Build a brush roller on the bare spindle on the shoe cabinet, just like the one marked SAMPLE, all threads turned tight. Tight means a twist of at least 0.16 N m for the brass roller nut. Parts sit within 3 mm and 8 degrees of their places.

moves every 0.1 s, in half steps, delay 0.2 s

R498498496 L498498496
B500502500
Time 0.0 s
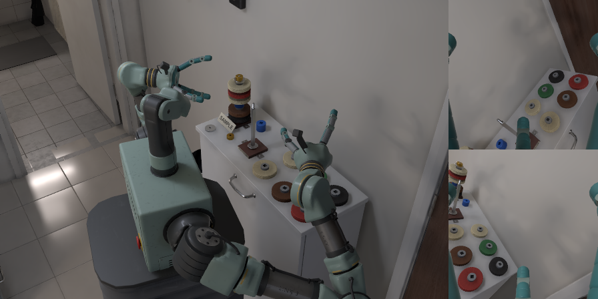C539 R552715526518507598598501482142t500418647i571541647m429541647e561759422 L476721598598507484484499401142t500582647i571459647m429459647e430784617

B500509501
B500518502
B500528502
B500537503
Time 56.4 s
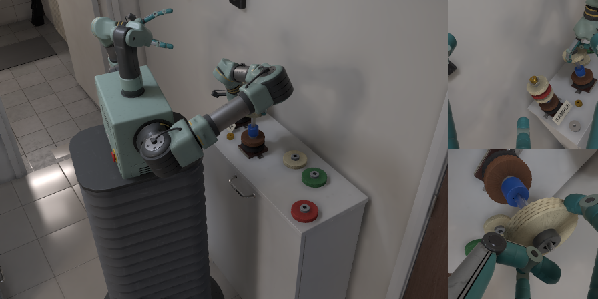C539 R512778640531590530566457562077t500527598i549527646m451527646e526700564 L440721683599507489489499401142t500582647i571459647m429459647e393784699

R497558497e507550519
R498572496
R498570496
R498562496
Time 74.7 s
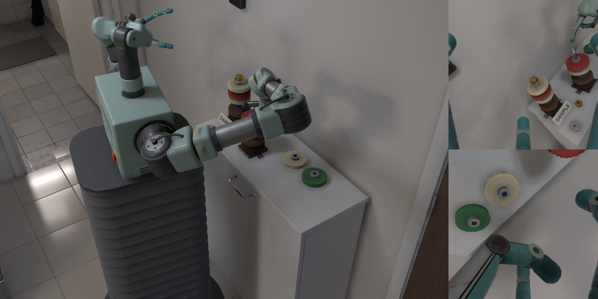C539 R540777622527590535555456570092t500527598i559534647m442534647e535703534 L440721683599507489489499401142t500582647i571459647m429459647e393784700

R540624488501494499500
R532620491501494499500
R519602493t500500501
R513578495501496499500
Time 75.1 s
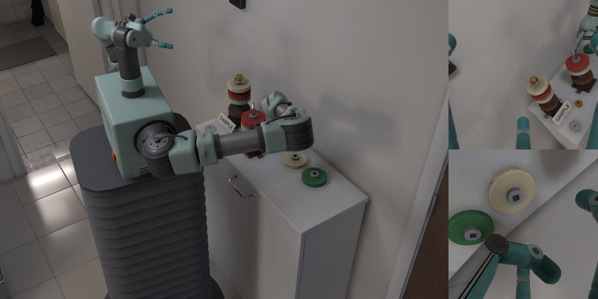C539 R549797620526589536553455572092t500527598i559534647m442534647e539718532 L440721683599507489489499401142t500582647i571459647m429459647e393784700

R504546496t500501501
R501522496t500501501
Rt500501502
Rt500500501
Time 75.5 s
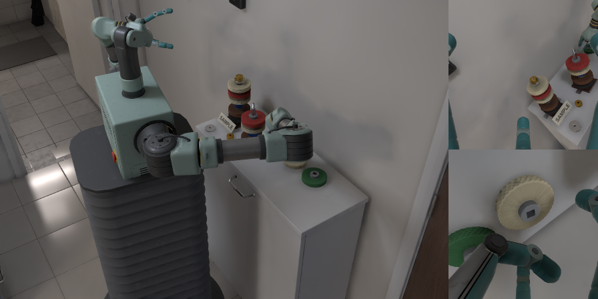C539 R551810619526589537551455573092t500527599i559534647m442534647e540729533 L440721683599507489489499401142t500582647i571459647m429459647e393784700

Rt500499498
hold
R499506499
R501526499
R501546499
R501560499
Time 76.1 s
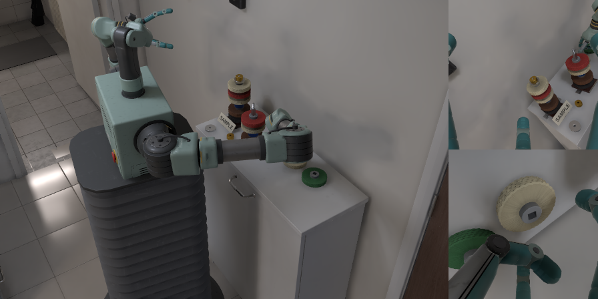C539 R551811619526589537551454573092t500527598i559534647m442534647e540730533 L440721683599507489489499401142t500582647i571459647m429459647e393784700

R499558499
R499548499t500500501
R500532497
Rt500501501
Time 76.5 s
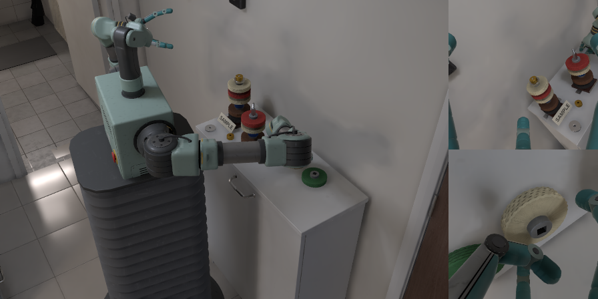C539 R552820620526589537551455573092t500527598i559534647m442534647e539736534 L440721683599507489489499401142t500582647i571459647m429459647e393784700

Rt500501501
Rt500501502
Rt500500501
Rt500499498
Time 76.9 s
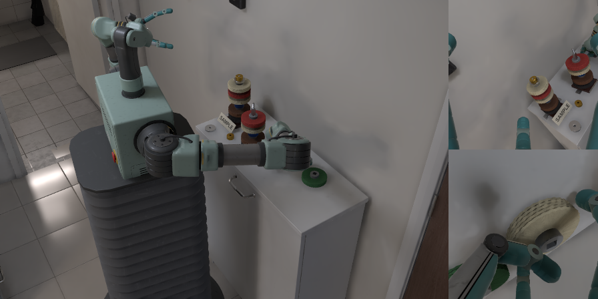C539 R552824620526589537551455573092t500528599i559534647m442534647e539739535 L440721683599507489489499401142t500582647i571459647m429459647e393784700

Ri492495500m509494500
Ri489493501m511493501
R497498497i489494500m511494500
Ri493496500
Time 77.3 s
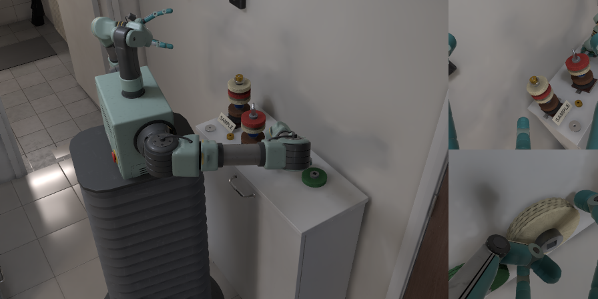C539 R552824620526589537551454573086t500527598i555532647m446531647e539739535 L440721683599507489489499401142t500582647i571459647m429459647e393784700

Ri490495499m509496499
Ri488494499m512495499
Rt500500501i485494499m515495499
Ri482495499m518496499
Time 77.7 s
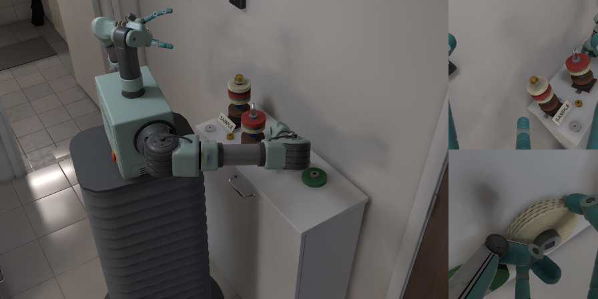C539 R552824620526589537551454573078t500527598i550527647m450527646e539739535 L440721683599507489489499401142t500582647i571459647m429459647e393784700

Rt500501502i480497499m521497499
Ri478499499m522499499
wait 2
R499468499500498500500
R494434500500494500500
R490394502501490499500
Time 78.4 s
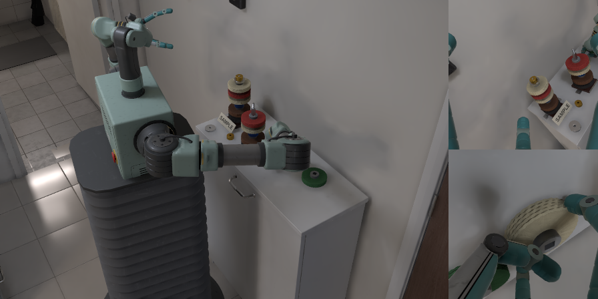C539 R552824620526589537551454573078t500528600i549527646m451528647e539739535 L440721683599507489489499401142t500582647i571459647m429459647e393784700

R483372504500488500500
R478362507500486500500e498410485
R472358510500486500500
R464362513500486500500
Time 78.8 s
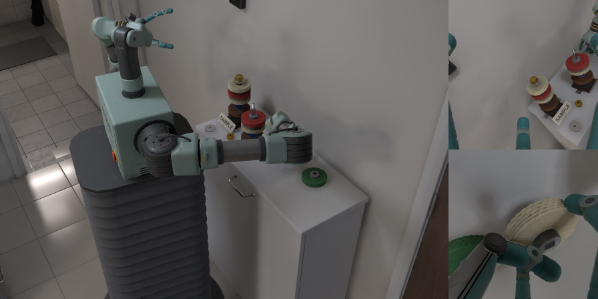C539 R551811620525589539547454575078t500528600i549527647m451528647e540729533 L440721683599507489489499401142t500582647i571459647m429459647e393784700

R457364518500486500500
R443372524500484500500
R431378532500484500500
R414394538500482500500
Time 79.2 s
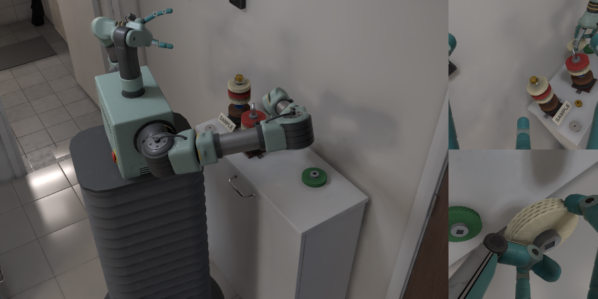C539 R545788623522589540541454579078t500528600i549527647m451528647e538714532 L440721683599507489489499401142t500582647i571459647m429459647e393784699

R403408544500482500500
R395436551500476500500
R396462552499472501500
R416490542499470501500
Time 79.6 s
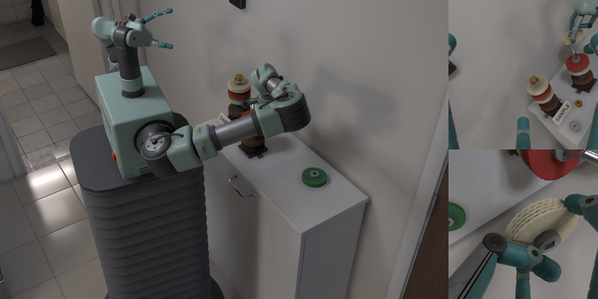C539 R532769629518589542533454582078t500528600i549527647m451528647e534701536 L440721683599507489489499401142t500582647i571459647m429459647e393784699

R438508530501474501500
R465512514
R483508504
hold
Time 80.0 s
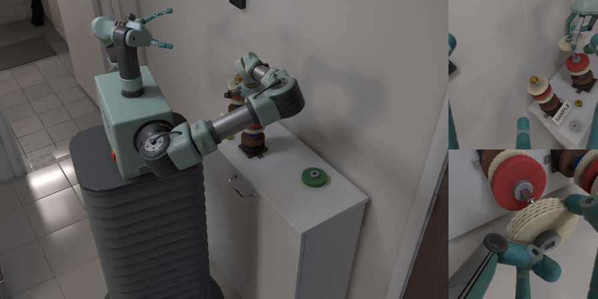C539 R518765636512589544521455587078t500528600i549527647m451528647e532698545 L440721683599507489489499401142t500582647i571459647m429459647e393784699

R497498497500498500500
hold
hold
hold
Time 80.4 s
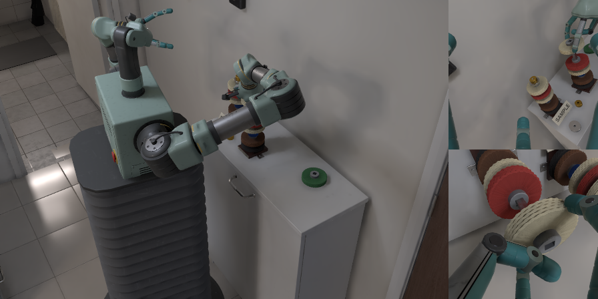C539 R515767638509589545517454587078t500528600i549527647m451528647e532700546 L440721683599507489489499401142t500582647i571459647m429459647e393784700

R500500494
R500504494
R500508494
R500510494
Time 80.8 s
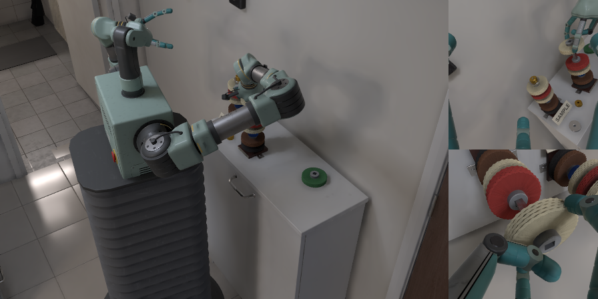C539 R515767638509589545517454587078t500528600i549527647m451528647e532700546 L440721683599507489489499401142t500582647i571459647m429459647e393784699

R498512496
R498512496
R499512499
R499512499
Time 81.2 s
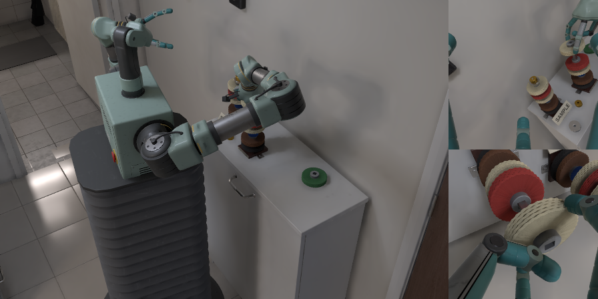C539 R515769638509589545517454587078t500528600i549527647m451528647e532701546 L440721683599507489489499401142t500582647i571459647m429459647e393784699

R499512499
R498510496
R498510496
R498510496
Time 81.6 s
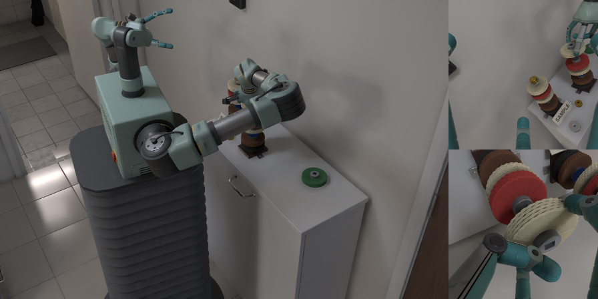C539 R515772638509589545517454587078t500528600i549527647m451528647e533702547 L440721683599507489489499401142t500582647i571459647m429459647e393784699

R498512496
R498512496
R498512496
R500512497
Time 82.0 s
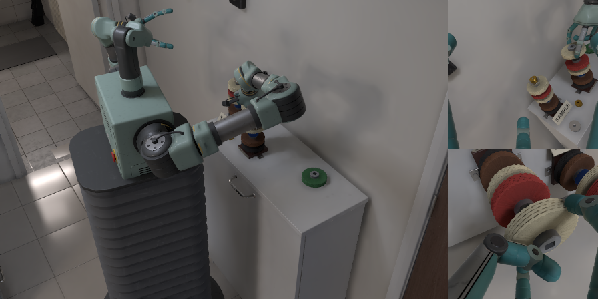C539 R515774638509589545517454587078t500528600i549527647m451528647e533704547 L440721683599507489489499401142t500582647i571459647m429459647e393784699

R499512499
R497512497
R497508497
R498504496
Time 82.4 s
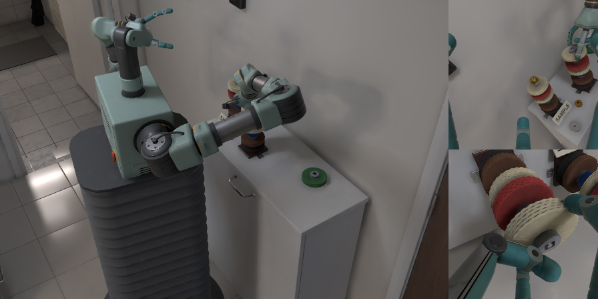C539 R516776638509589545517454587078t500528600i549527647m451528647e534705547 L440721683599507489489499401142t500582647i571459647m429459647e393784699

hold
hold
hold
R497506497
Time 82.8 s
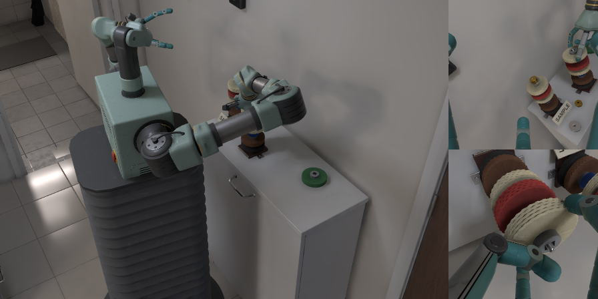C539 R515778638509589545517454587078t500528600i549527647m451528647e534706548 L440721683599507489489499401142t500582647i571459647m429459647e393784699

R497516497
R497522497
R500520497
hold
hold
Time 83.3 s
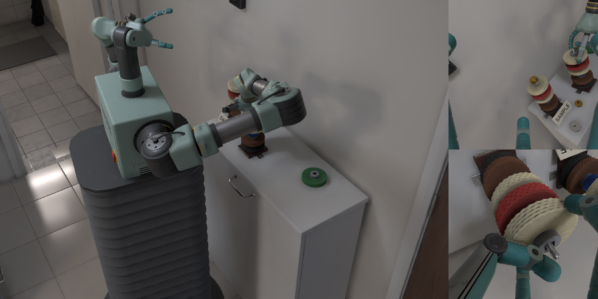C539 R515781638509589545517454587078t500528600i549527647m451528647e534708548 L440721683599507489489499401142t500582647i571459647m429459647e393784699

hold
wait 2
Rt500500503i510506500m490506500
Ri513507499m487507499
Ri515509497m485509497
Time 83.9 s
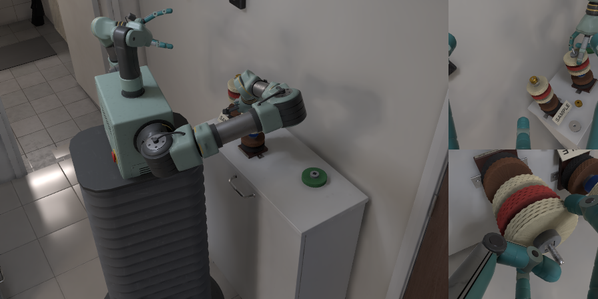C539 R516782638509589545517454587078t500528600i549527647m451528647e534709548 L440721683599507489489499401142t500582647i571459647m429459647e393784699

Ri510505498m490505498
R497498497i501501500m499501500
Ri496498502m504498502
Rt500500497
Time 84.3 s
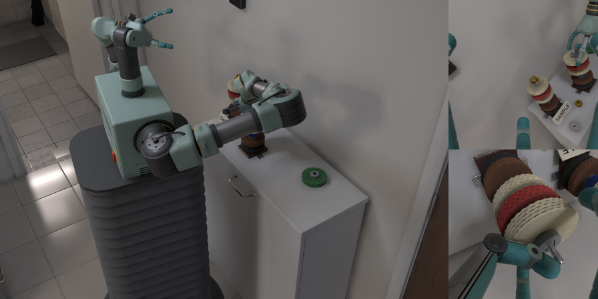C539 R516782638509589545517454587097t500528603i561535645m439535645e534709548 L440721683599507489489499401142t500582647i571459647m429459647e393784699

Rt500499497
Rt500499497m502499500
Rt500499497i499500500
hold
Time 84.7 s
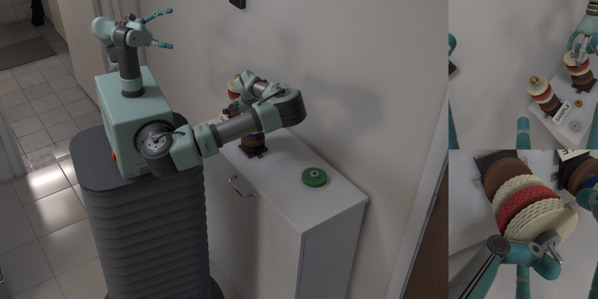C539 R515782638509589545517454587093t500527600i559533647m441534647e534709548 L440721683599507489489499401142t500582647i571459647m429459647e393784699

Rt500500499
hold
Rt500500501
hold
Rt500501502
hold
Rt500501502
hold
Rt500499498
Rt500499497
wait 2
R496476480500512500500 L513518501506506508500t500492500i493504500m507504500
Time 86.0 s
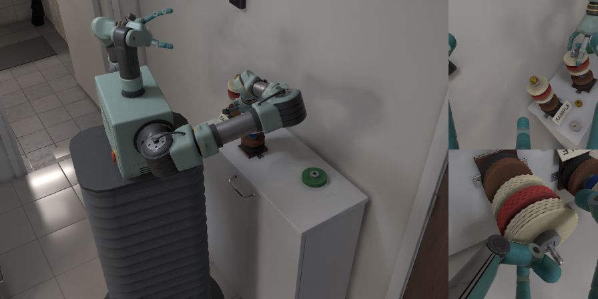C539 R515782638509589545517454587092t500527599i558533647m442533647e534709548 L440721683599507489489499401142t500582647i571459647m429459647e393784699

R495454461500524500500 L529538507512510519500t500488500i489506500m511506500
R494432441500536500500 L543560512520516529500t500489500i490506500m510506500
R495424425499544501500t500500501 L550570513521518533500t500491500i491505500m509505500
R499422418499548501500 L553576510524520536500t500494500i490506500m510506500
R504424412499550501500t500500502 L554576511524520536500t500495500i490506500m510506500
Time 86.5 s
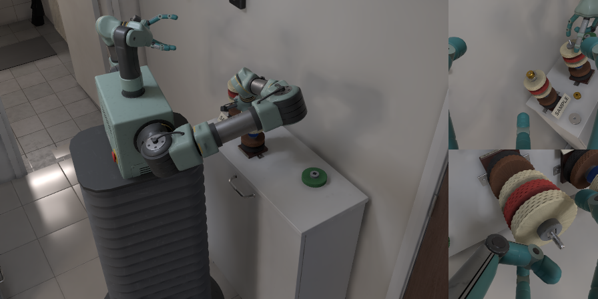C539 R515776633513589544526454585091t500527598i558533647m442533647e534704545 L444726684598516485484503401126t500571647i561465647m439465647e390786698

R511430405499550501500 L554576509524520536500t500495500i491505500m509505500e468482503
R519436399499548501500t500501502 L553578507524520536500t500493500i490506500m510506500e472476510
R530446387499548501500t500501501 L552578502524520536500t500492500i490506500m510506500e478468515
R539456379499548501500t500500498 L551578497524520536500t500492500i490506500m510506500e481460521
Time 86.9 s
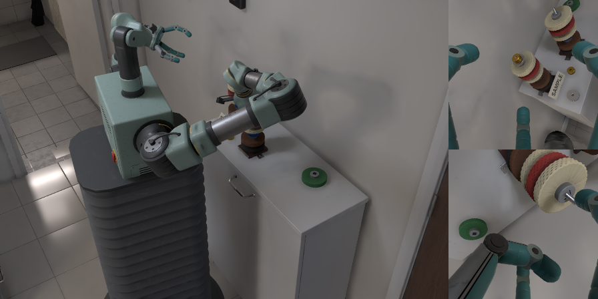C539 R516764619524589538549455575091t500527600i558533647m442533647e531693535 L453740687590538477471512405104t500564647i550471647m450471647e384785696

R547464373499548501500t500499497 L549578493523518537500t500492500i490506495m510506495
R552468371499548501500 L546578491524518536500t500492500i490506491m510506491
R553470370497548500500 L545580486524520536500t500491500i494504493m506504493
R553468370497546500500 L542580481524520536500t500490496i496502494m504502494
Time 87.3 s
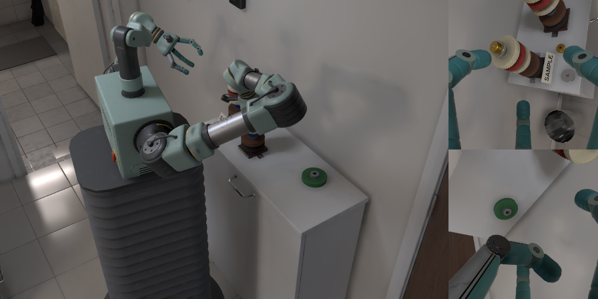C539 R523756600533590530568456559092t500528599i558533647m442533647e528687519 L461754687577559474457517411079t500554647i539478646m461478646e380779699

R553470370497546500500 L537582477524520536500t500488492i497501495m503501495e519434539
R553470373499546501500 L533584476524520536500t500488489e528432541
R552472374499544501500t500500501 L527584476524520536500t500490497i493504497m507504497e533432541
R551472381499542501500 L522586479523518534500t500501501i500500499m500500499e547444534
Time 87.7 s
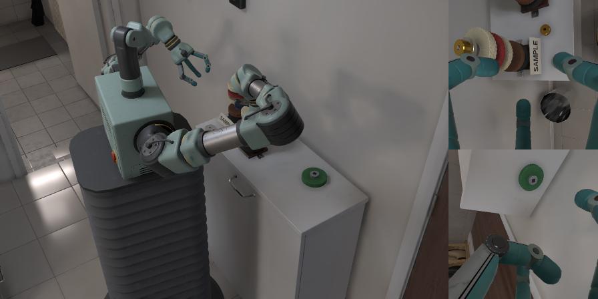C539 R532751578539590519581456539091t500527598i558533647m442533647e524686499 L468769685559577475443518420059t500542643i531482637m469482637e381769705

R542476400499536501500t500501502 L517586481523518534500t500500498i501500500m499500500e557462530
R531480421497528500500 L515588484523518534500t500497497i497502498m503502498e573484520
R519488450497518500500t500501502 L513592485523520534500t500501499i501499500m499499500e583504513
Rt500500501 L511594485522520536500t500500498i501500500m499500500e588516507
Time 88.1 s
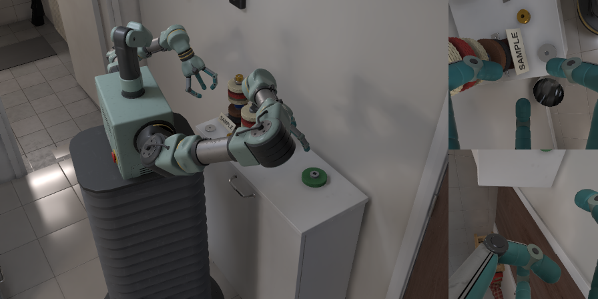C539 R541747559541591509589458518091t500527599i558533647m442533647e517688483 L472784681540590481431515429051t500536639i528484635m472484635e388760711

Rt500499498 L509598487522520536500i503498501m497498501e589516503
Rt500499497 L506596487523520537500i502499501e589510503
R499496499 L505588488521520533500e581506500
L502574489518516527500e572504498
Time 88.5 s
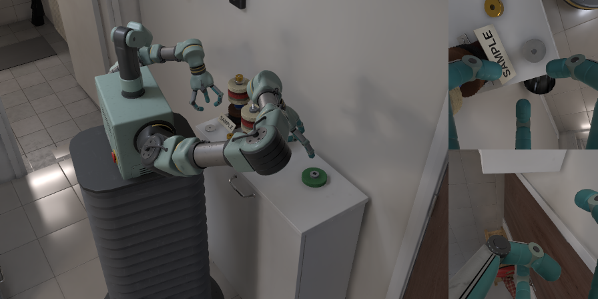C539 R544746552542591505590458511092t500528600i558533647m442533647e515688479 L474800679519598489421508439051t500534636i529484634m471484634e401761713

L500550492514510518500e548502498
hold
L497506497503502503500
Rt500500501
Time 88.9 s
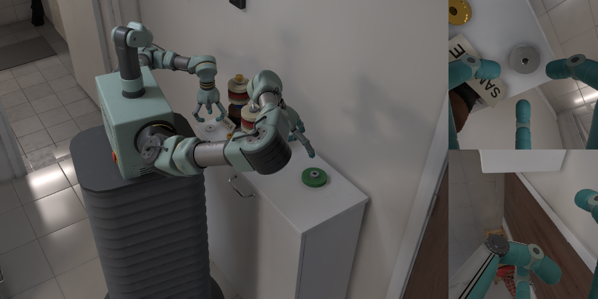C539 R544746552542591505590458511091t500527598i558533647m442533647e515688479 L475812678503600498415501447052t500534635i530483635m471483635e413761713

hold
Rt500500502 L499498499
Rt500501502
hold
L497496497
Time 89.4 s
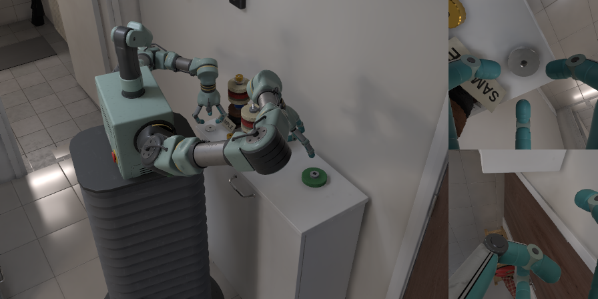C539 R544746552542591505590458511091t500527599i558533647m442533647e515688479 L475814678500600501414500448052t500534635i530483635m471483635e414761713

Rt500499498
Rt500499497 L497496497
hold
hold
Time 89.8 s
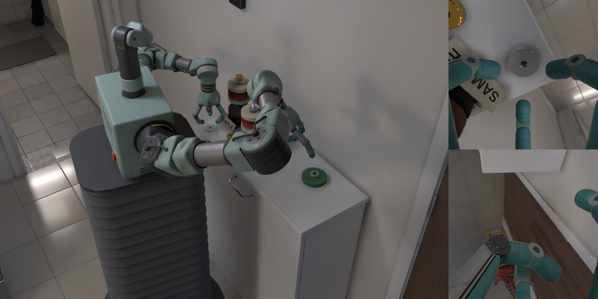C539 R544746552542591505590458511092t500528600i558533647m442533647e515688479 L475814678500600501414500448052t500534635i530483635m471483635e414761713

hold
L498518496
Rt500500501 L500538494e503508497
L497554494e503506497
L500552497e503502500
Rt500500502 L499542499e503500500
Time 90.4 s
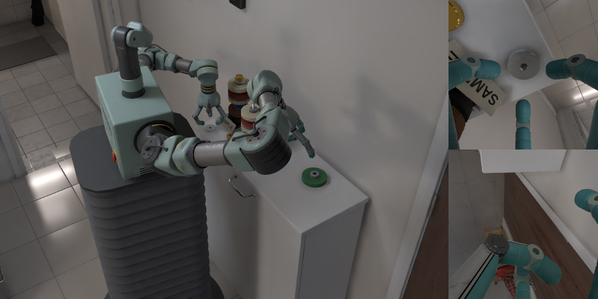C539 R544746552542591505590458511091t500527597i558533647m442533647e515688479 L475817678500600500414500448052t500534635i530483635m471483635e414762712

Rt500501502 L499528499e503500500
Rt500501502 L497514497
hold
Rt500499498 L499500499
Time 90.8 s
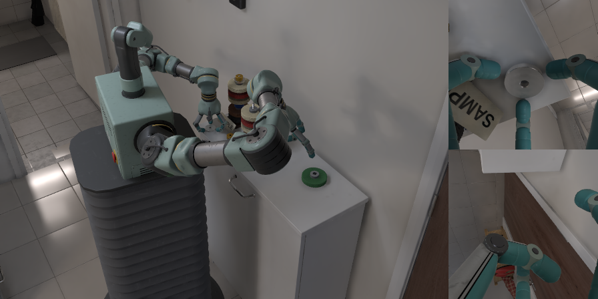C539 R544746552542591505590458511091t500527599i558533647m442533647e515688479 L475824677500600501414500448052t500534635i530483635m471483635e414762712

Rt500499497
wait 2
Lt500495498i496503498m505503498
L499502499
Rt500500501 L499504499
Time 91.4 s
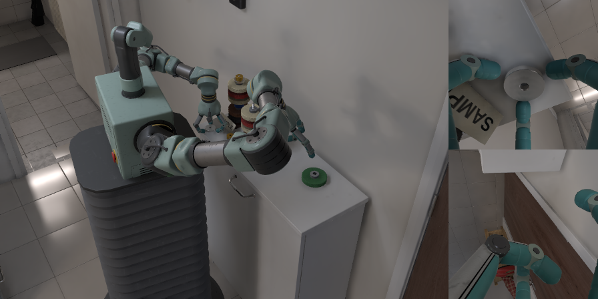C539 R544746552542591505590458511091t500527598i558533647m442533647e515688479 L475826677500600500415500448052t500534635i529483635m471483635e414762712

Li497501499m504502499
Rt500500501 L496502499t500504502i495503500m501501500
Rt500500501 L496504499t500504502
Rt500501502 Lt500502501i498501499m502501499
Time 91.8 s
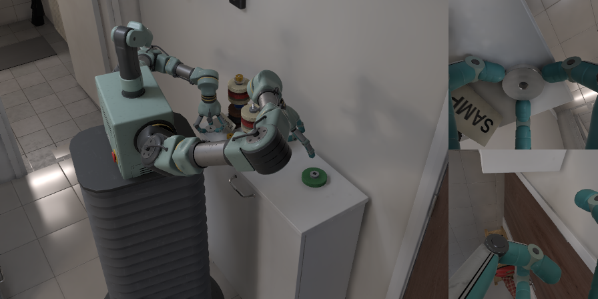C539 R544746552542591505590458511091t500527598i558533647m442533647e515688479 L475826678500600500415500448042t500529633i526485633m475485633e414762712

L496506499t500498499i497502497m506503497
Lt500495498i494503495m509505495
Rt500499498 Lt500495499i493504496m509505496
Rt500499497
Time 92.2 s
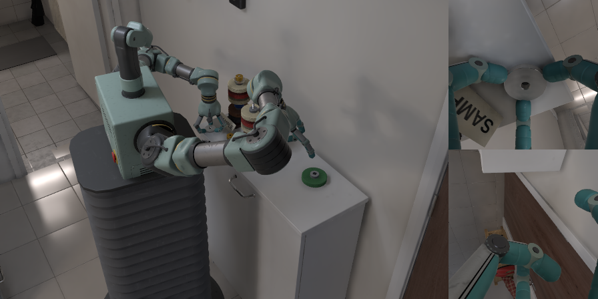C539 R544746552542591505590458511092t500528600i558533647m442533647e515688479 L475826677500600501414501448041t500530633i523487633m476486633e414762712

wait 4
Rt500500501 L500504500
hold
Rt500500501
Rt500500501
Rt500501502
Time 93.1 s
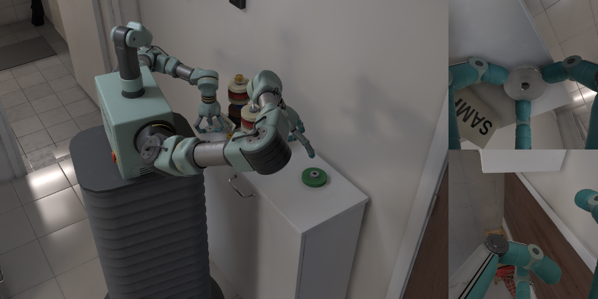C539 R544746552542591505590458511091t500527598i558533647m442533647e515688479 L475827677500600500415500448038t500529632i523487631m478487631e414762712

hold
L499498501
Rt500499498 L500490500m507505497
Rt500499497 L503466497500490500500
L507436493500480500500
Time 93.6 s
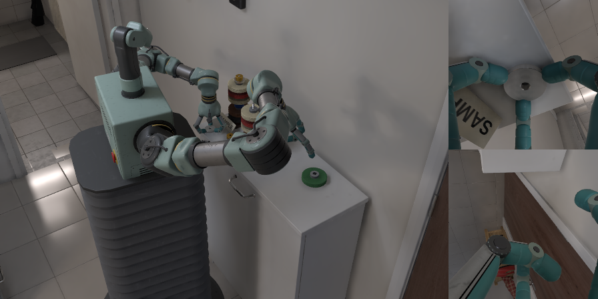C539 R544746552542591505590458511092t500528600i558533647m442533647e515688479 L475827677500600500415500448038t500529632i523487631m478487631e414762712

L513400485500466500500t500495498i494504498
L520380481501458499500
L528368472500454500500
Rt500500501 L538368467500452500500
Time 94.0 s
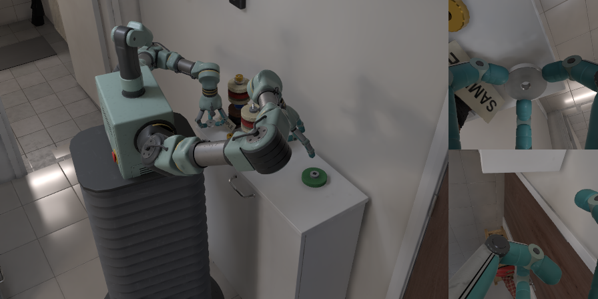C539 R544746552542591505590458511091t500527597i558533647m442533647e515688479 L476816676500600500422500438038t500530633i522488631m477488632e416759713

L547372457500454500500
L556378450500454500500e604436489
Rt500500502 L564386444500458500500e611424482
Rt500501502 L572394438500458500500e613418473
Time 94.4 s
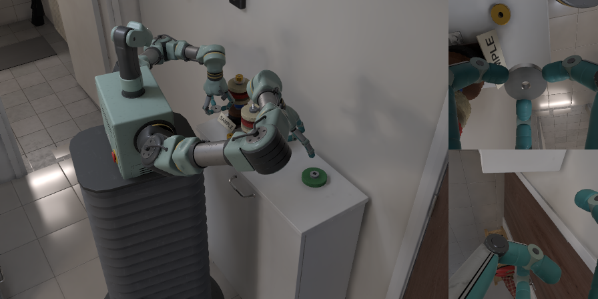C539 R544746552542591505590458511091t500527598i558533647m442533647e515688479 L483795671500600500441500419038t500530633i523488632m477488632e427752713

Rt500501502 L580404432500460500500e617420460
L586412429500460500500e616428449
Rt500499498 L583426429500458500500e606436445
Rt500499497 L577438435499456499500e593450442
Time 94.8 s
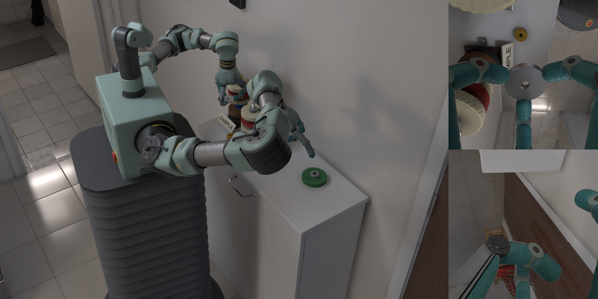C539 R544746552542591505590458511092t500528600i558533647m442533647e515688479 L496778661500600500462500407038t500530633i523488632m477488632e446740710

L567452444499452499500e574458448
L556464453499452499500e560468455
L545476462499452499500e549480461
Re506500503 L537484468499452499500t500494497i495503498m506505497e539490465
